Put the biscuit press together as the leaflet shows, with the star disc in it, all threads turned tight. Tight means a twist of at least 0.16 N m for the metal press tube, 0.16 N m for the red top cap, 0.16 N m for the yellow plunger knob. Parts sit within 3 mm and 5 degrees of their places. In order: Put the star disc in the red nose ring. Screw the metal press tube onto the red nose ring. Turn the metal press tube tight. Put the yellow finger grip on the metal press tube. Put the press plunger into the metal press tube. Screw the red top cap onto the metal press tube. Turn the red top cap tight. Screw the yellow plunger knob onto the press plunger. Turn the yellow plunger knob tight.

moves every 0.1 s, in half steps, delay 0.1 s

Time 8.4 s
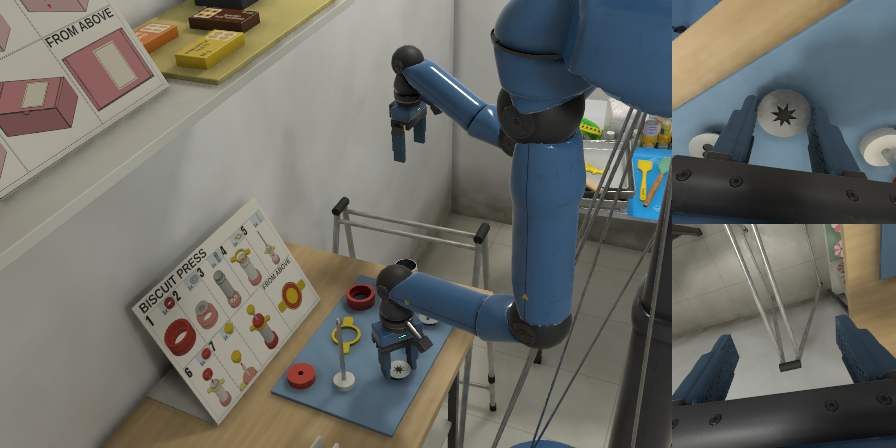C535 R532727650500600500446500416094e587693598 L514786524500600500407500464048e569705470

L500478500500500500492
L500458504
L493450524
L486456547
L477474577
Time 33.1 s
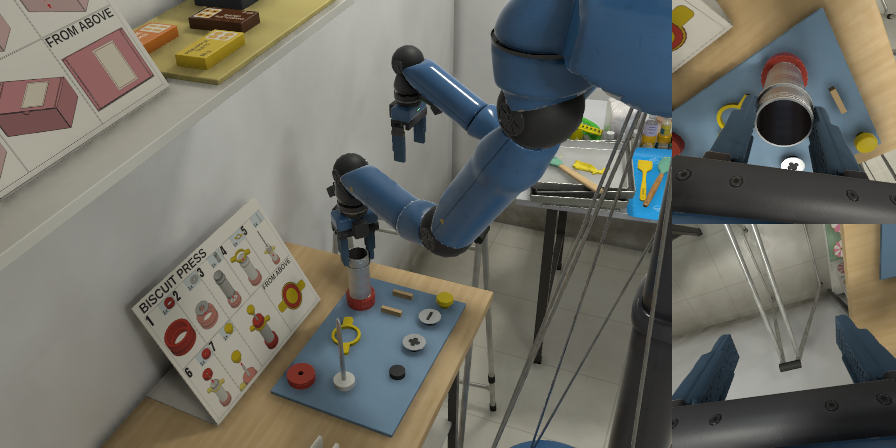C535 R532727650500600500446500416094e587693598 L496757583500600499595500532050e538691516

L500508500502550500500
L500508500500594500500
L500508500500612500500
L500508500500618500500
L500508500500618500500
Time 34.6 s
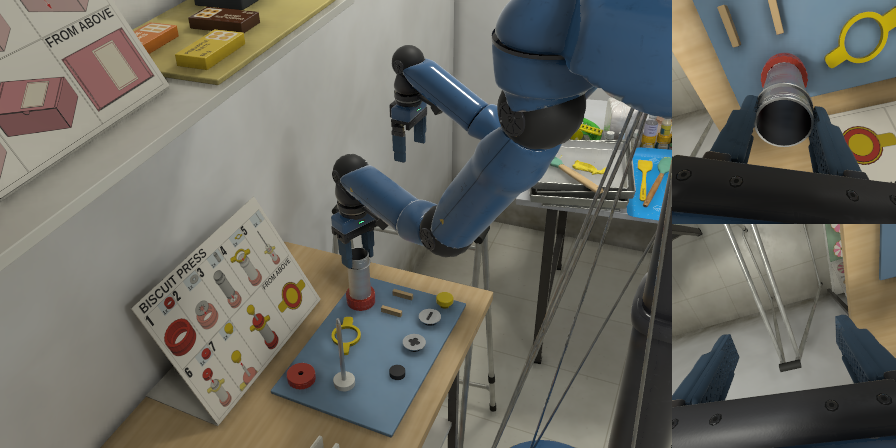C535 R532727650500600500446500416094e587693598 L496757583500600500408500460050e538692516

L500508500500618500500
L500508500500618500500
L500508500500618500500
L500508500500618500500
L500508500500618502500
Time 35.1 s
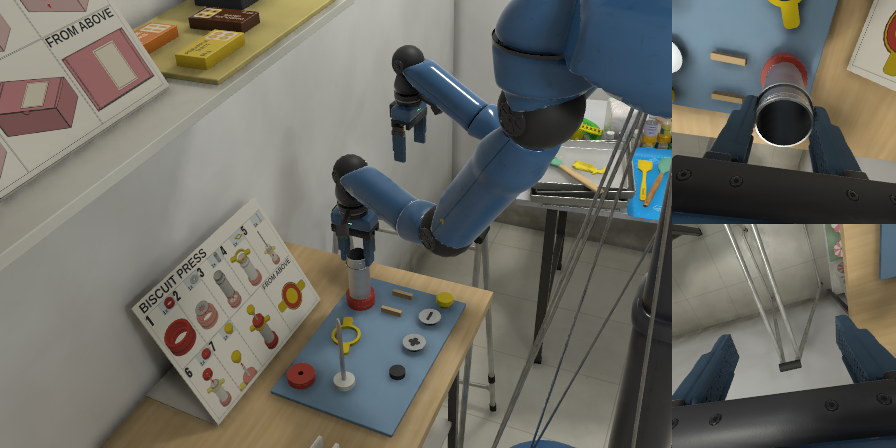C535 R532727650500600500446500416094e587693598 L496758583500600500417500556050e538691516

L500508500500620502500
L500508500500620500500
L500508500500618500500
L500508500500618500500
L500508500500618500500
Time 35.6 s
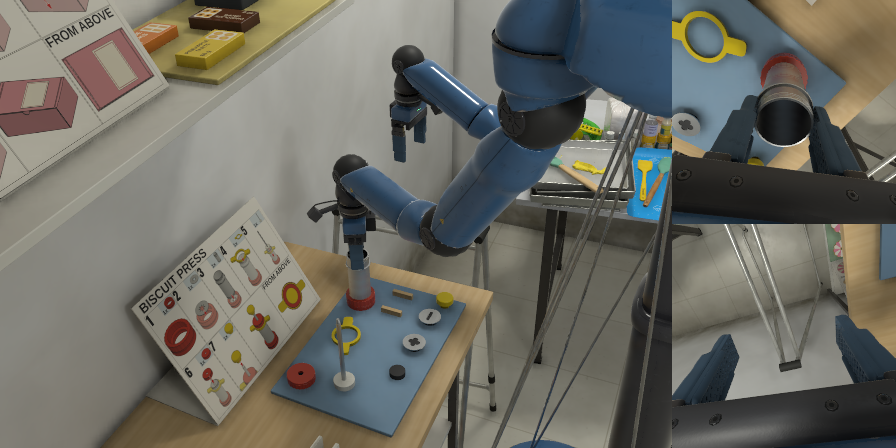C535 R532727650500600500446500416094e587693598 L496758583500600500515500599050e538691516

L500508500500610500500
L500506500500568500500
L500506500500524500500
hold
hold
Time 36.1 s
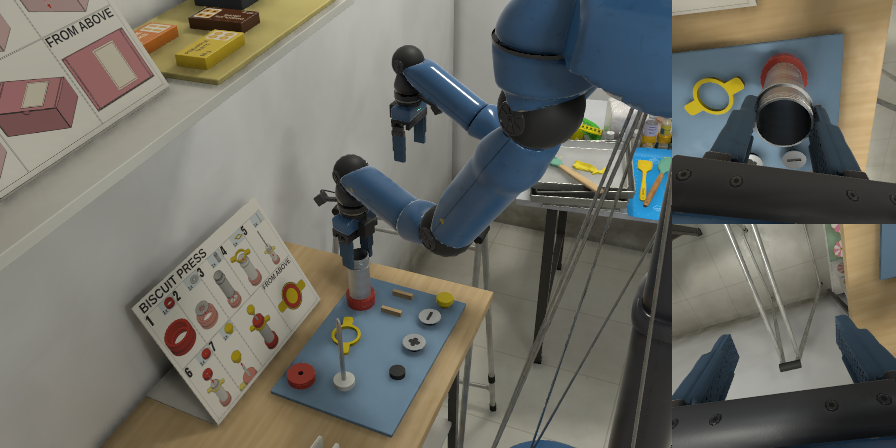C535 R532727650500600500446500416094e587693598 L496758583500600500571500570050e538691516

L500502500
L500500500500502500510
L500498500500502500509
hold
hold
L500500498500492500500
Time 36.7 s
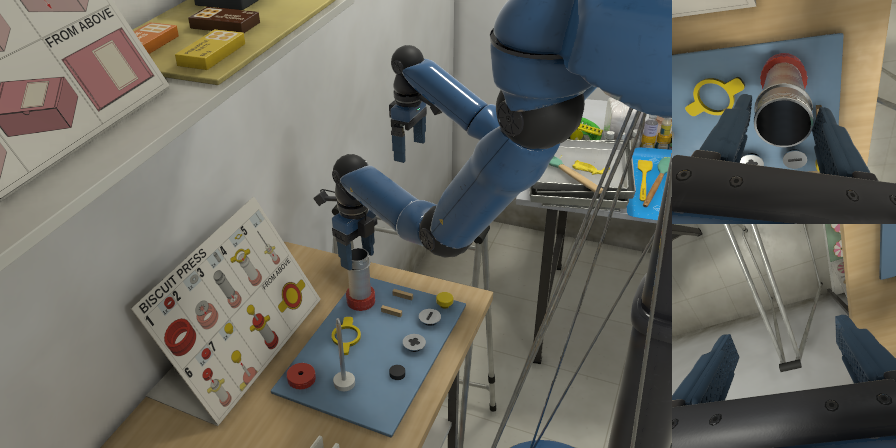C535 R532727650500600500446500416094e587693598 L496758584500600500572500570059e538692516

L500500500500454500500
L500500500500414500500
L500500500500398500500
L500500500500396500500
L500498500500396500500
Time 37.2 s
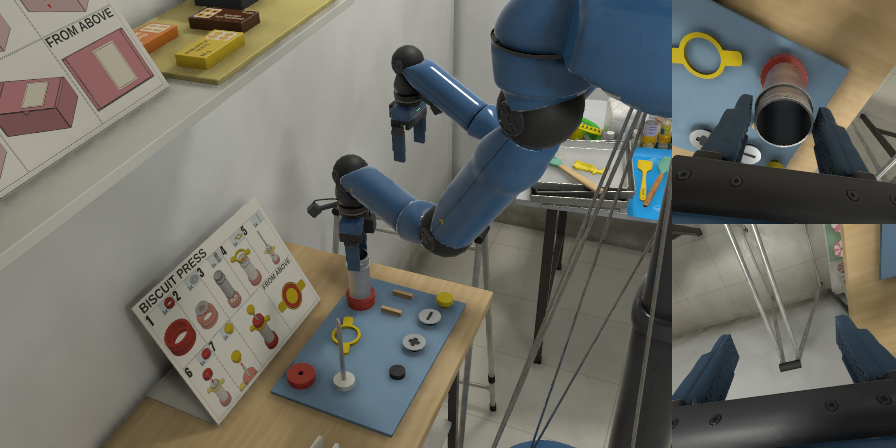C535 R532727650500600500446500416094e587693598 L496758584500600500505500600059e538692516

L500498500500396500500
L502500500500394500500
L502500500500394500500
L500500498500396500500
L500500498500396500500
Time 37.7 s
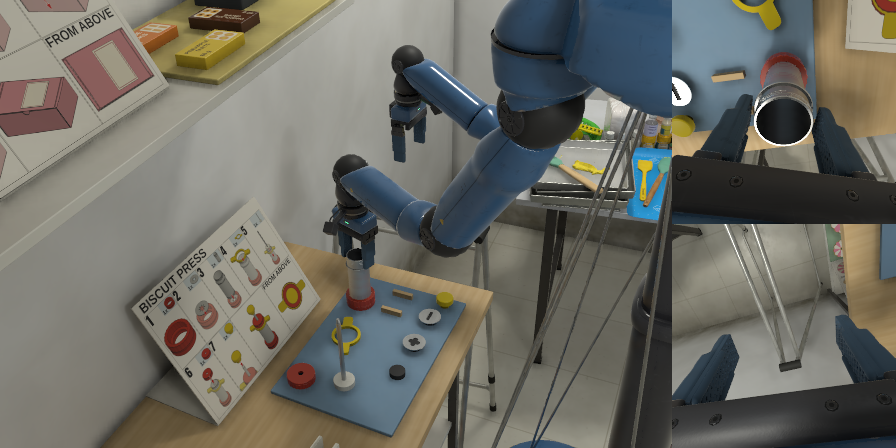C535 R532727650500600500446500416094e587693598 L496758584500600500424500565059e538692516

L500500500500396500500
L500500500500402500482
L500500500500440500500
L500500500500480500500
hold
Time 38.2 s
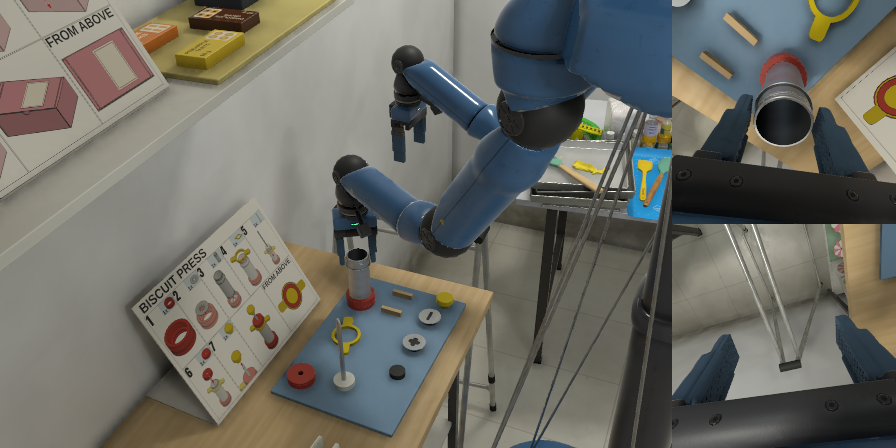C535 R532727650500600500446500416094e587693598 L496758584500600500400500494059e538692516

hold
hold
hold
L500510498
L500520498500506500500
L500522498500538500500
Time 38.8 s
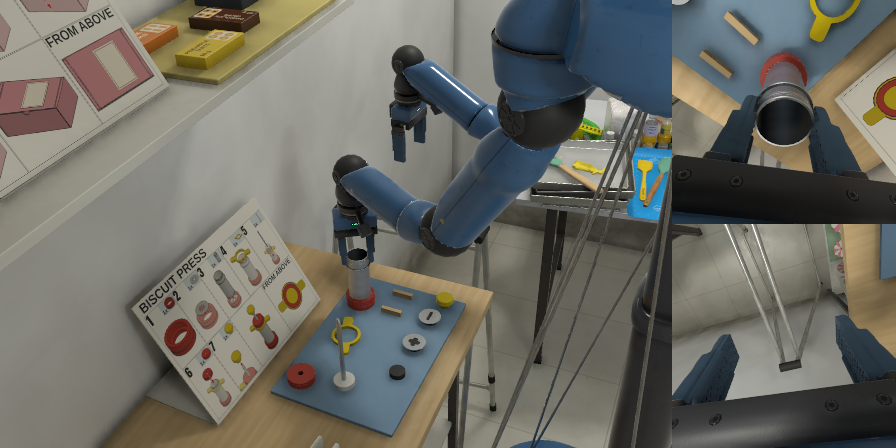C535 R532726650500600500446500416094e587692598 L496758584500600500400500495050e538691516

L500522498500572500500
L500522498498586500500
L500522498498590500500
L500522498498590500500
L500522498500588500500
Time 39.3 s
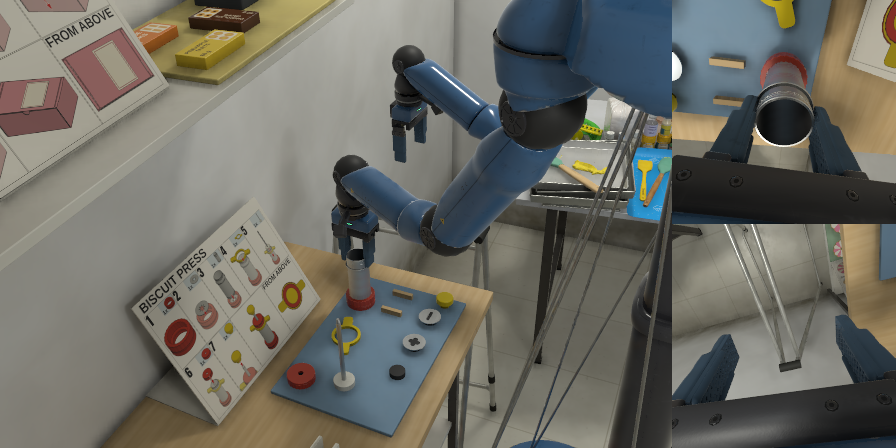C535 R532727650500600500446500416094e587693598 L496758584500600500420500560050e538691516

L500522498500580500500
L498522498500568500500
L498522500500564500500
L500520500500562500500
L500518500500562500500
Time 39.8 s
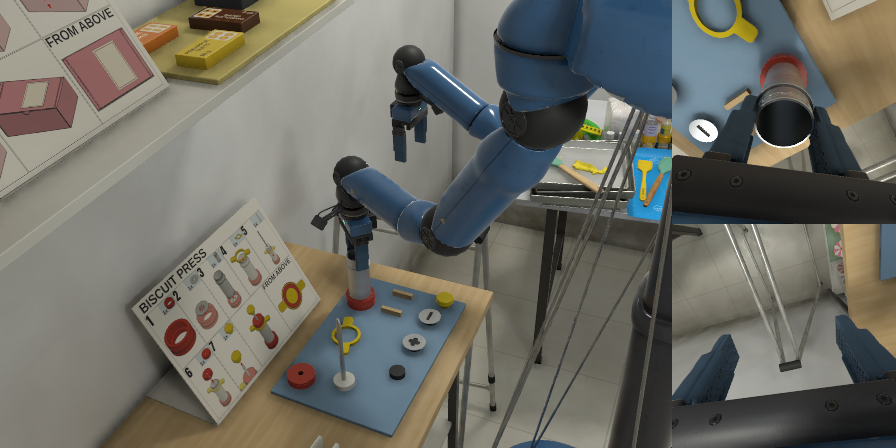C535 R533727650500600500446500416094e587693598 L496759584500600500476500597050e537691516

L500518500500564500500
L500514498500564500500
L502512498500564500500
L502512498500564500500
L502512498500564500500
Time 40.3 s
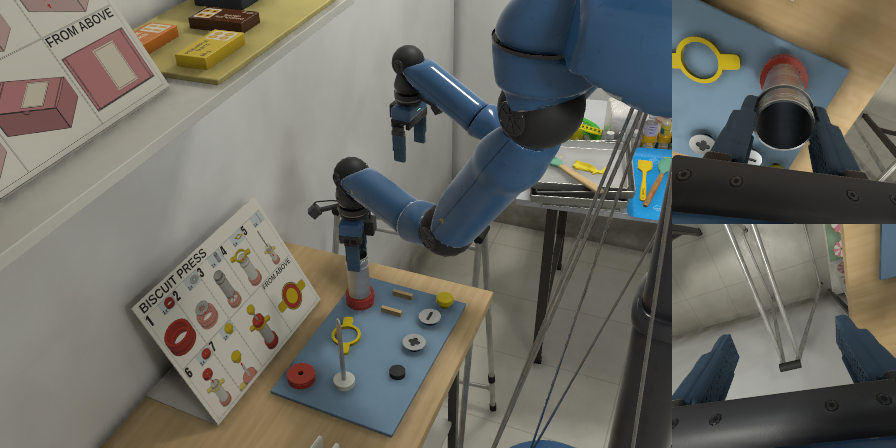C535 R532727650500600500446500416094e587693598 L496759584500600500538500592049e538692516

L500512498498564500500
L500512498500560500500
L500512496500538498500
hold
hold
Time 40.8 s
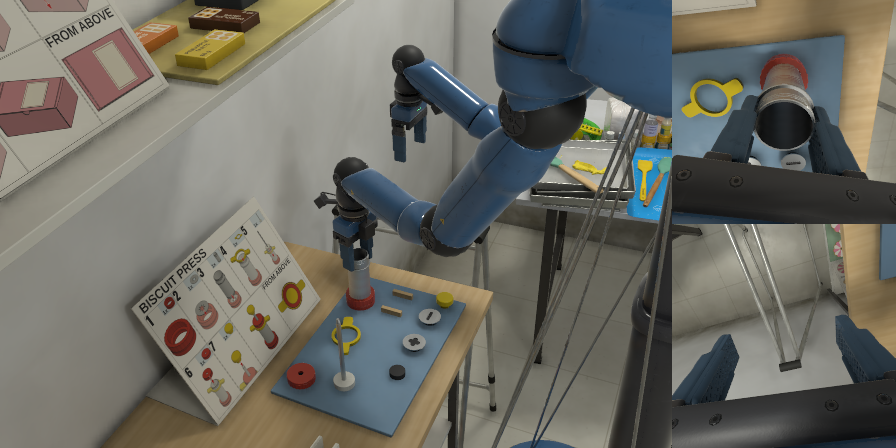C535 R532727650500600500446500416094e587693598 L496759584500600501571500571049e538691516

hold
L500500498
L500490498500502500510
L500488500
hold
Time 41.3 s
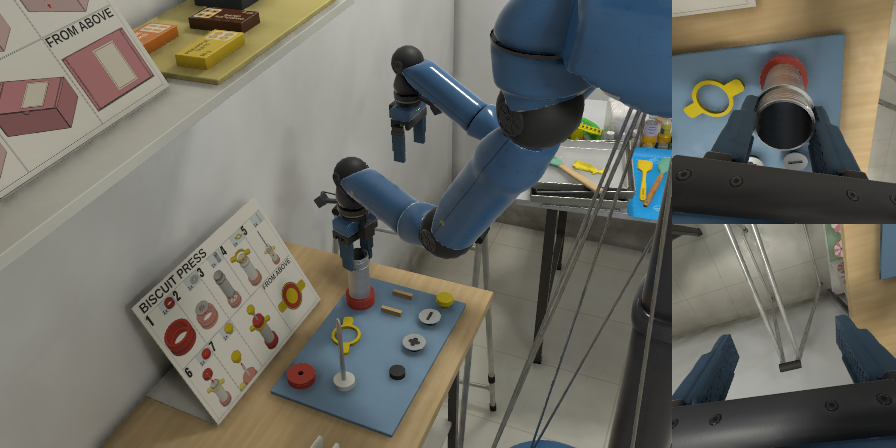C535 R532727650500600500446500416094e587693598 L496758584500600500572500570050e538692515

hold
L502496498498498500500
L500480500498486500500
L498460500500472500525
L496444494500454500500
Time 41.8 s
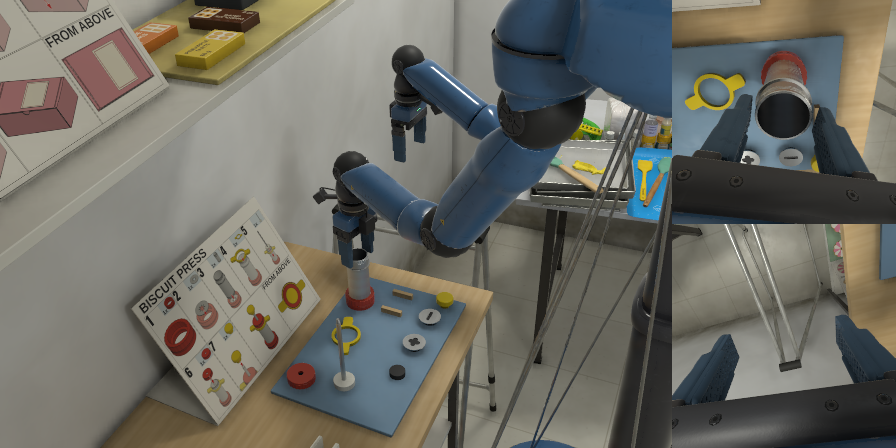C535 R532727650500600500446500416094e587693598 L496755584500600500566500575066e538692516

L495438482500436500500
L485460463500424500500
L476490443500416498500
L473518429500408498500
L475534425500404500500
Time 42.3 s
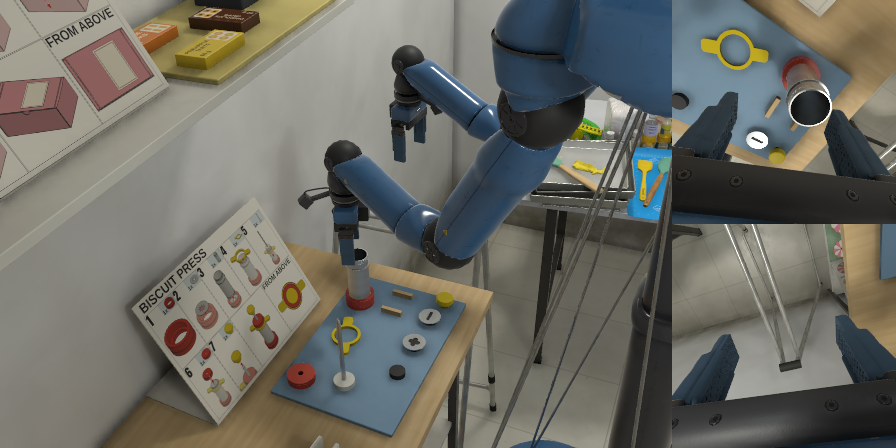C535 R532727650500600500446500416094e587693598 L492745574500600500503500600084e538694511

L479542425500404500500
L485550429500402500500
L490566446498402500500
L494584462498406500500
L497594480500416502500
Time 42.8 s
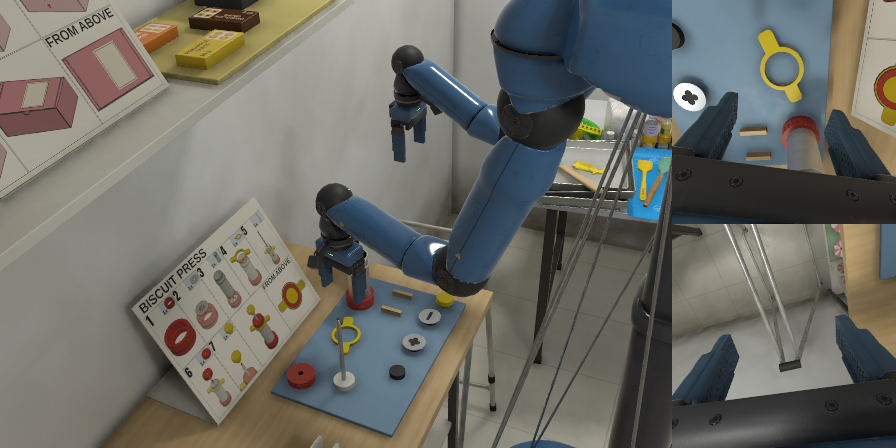C535 R532727650500600500446500416094e587693598 L487763555500600500416500554084e542700497

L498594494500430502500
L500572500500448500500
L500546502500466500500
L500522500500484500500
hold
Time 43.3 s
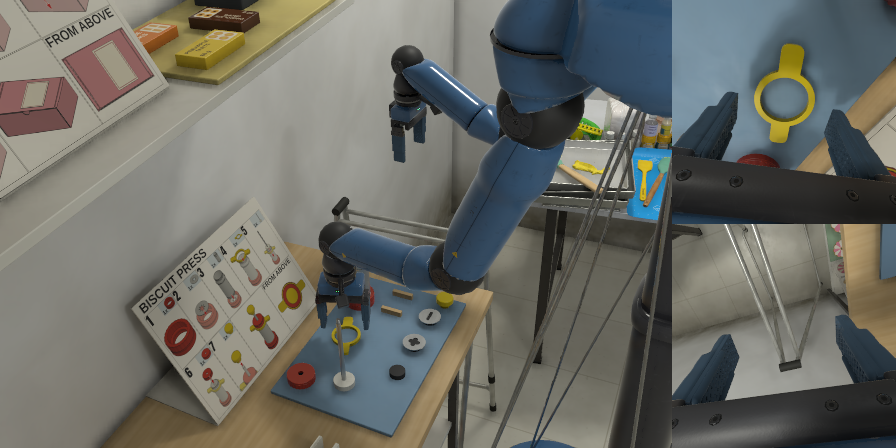C535 R532727650500600500446500416094e587693598 L487781554500600499401501513084e540699499

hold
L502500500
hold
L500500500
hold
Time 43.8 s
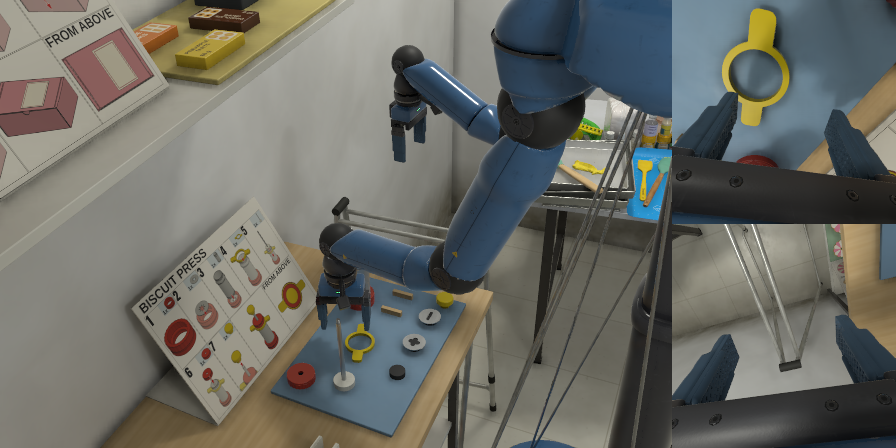C535 R532727650500600500446500416094e587693598 L487781554500600500401500514084e540699499

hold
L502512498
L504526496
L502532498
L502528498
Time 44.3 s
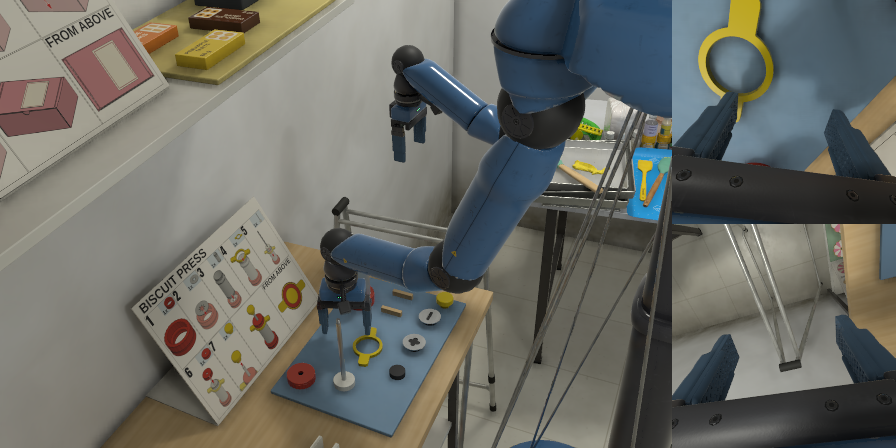C535 R532727650500600500446500416094e587693598 L487785554500600500401500514084e539698500

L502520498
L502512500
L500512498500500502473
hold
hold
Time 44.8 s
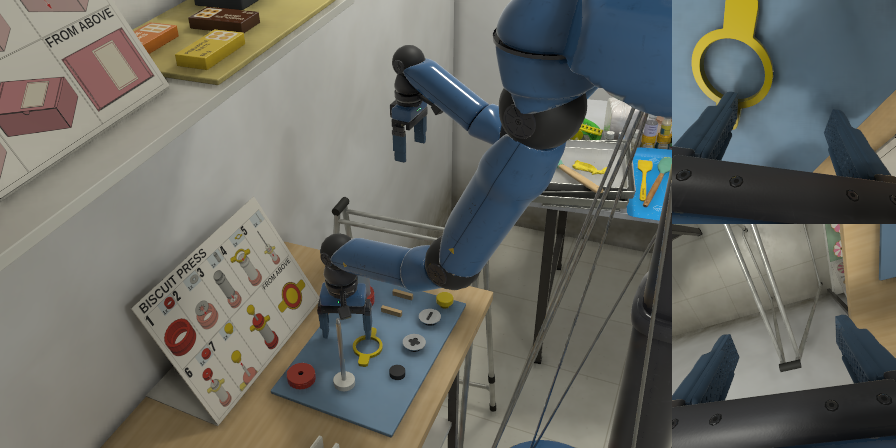C535 R532727650500600500446500416094e587693598 L487787554501600500401501514084e538698501

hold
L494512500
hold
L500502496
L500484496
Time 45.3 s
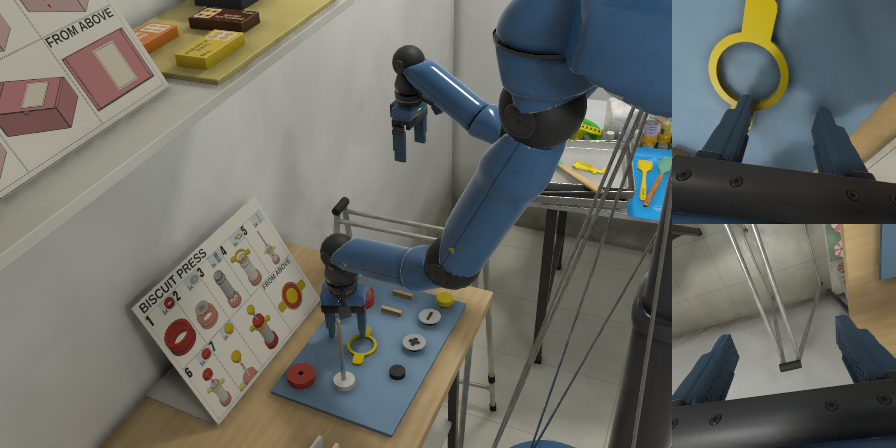C535 R532727650500600500446500416094e587693598 L488787554501600500401501514057e538698501

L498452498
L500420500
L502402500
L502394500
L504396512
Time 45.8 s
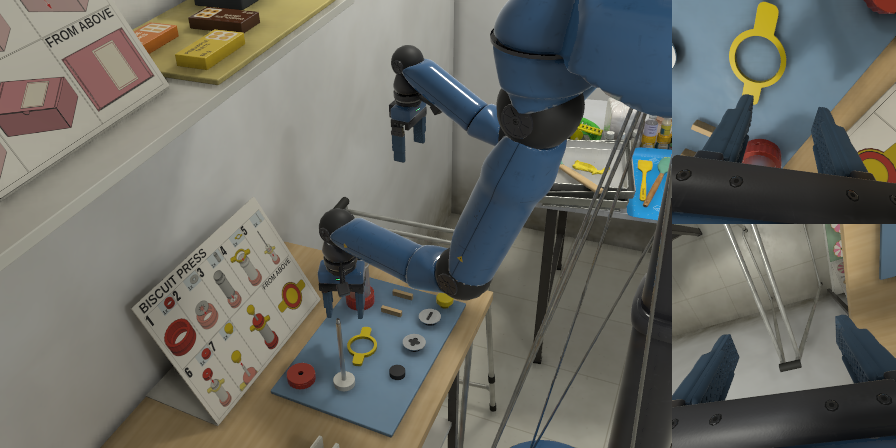C535 R532727650500600500446500416094e587693598 L488765554499600500401499514057e543700496

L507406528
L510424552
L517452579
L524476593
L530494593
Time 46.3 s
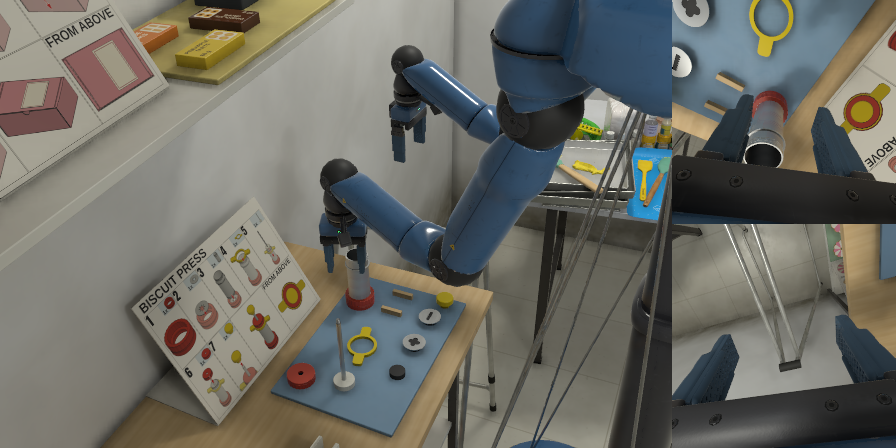C535 R532727650500600500446500416094e587693598 L491748570500600499401500514057e539696507

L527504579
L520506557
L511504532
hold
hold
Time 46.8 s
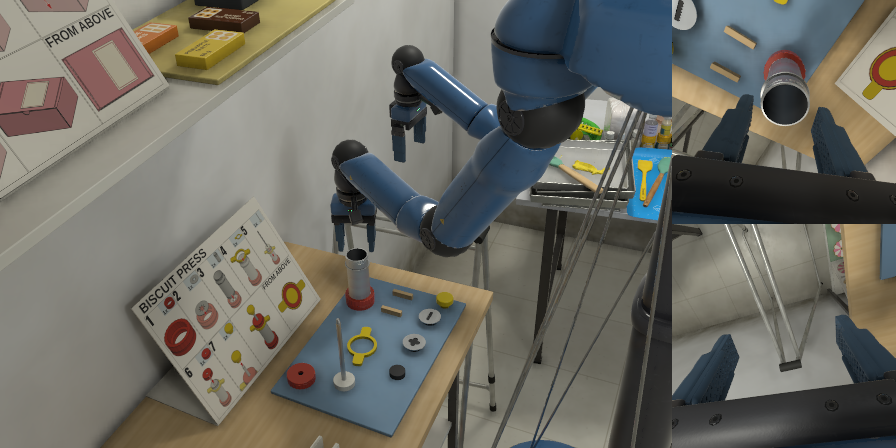C535 R532727650500600500446500416094e587693598 L496749584500600499401500514057e538692516

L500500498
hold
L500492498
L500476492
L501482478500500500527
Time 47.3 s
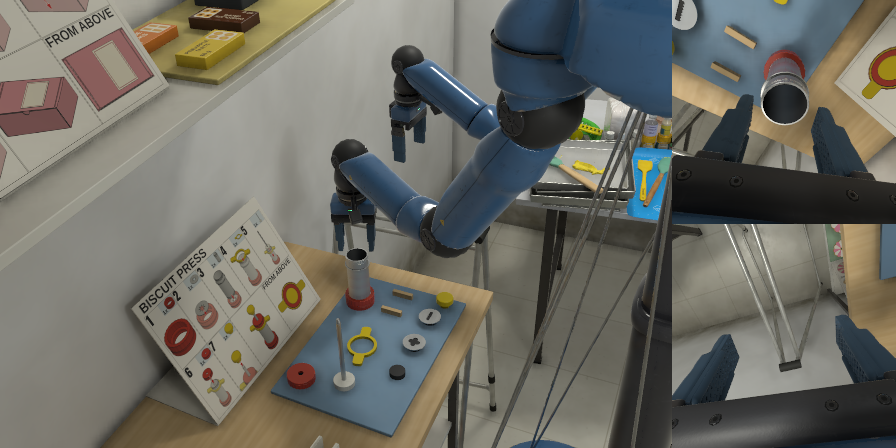C535 R532727650500600500446500416094e587693598 L496748583500600500401500514057e538692516

L500510458
L499540436
L497564420
L498576412
L498578410
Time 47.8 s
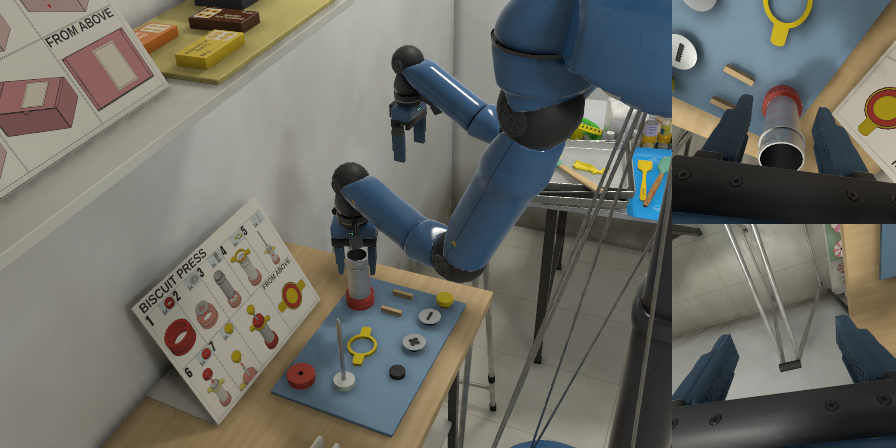C535 R532727650500600500446500416094e587693598 L495757567500600500401500514066e542698505

L499578414
L499578418
L501570434
L502556460
L501534482
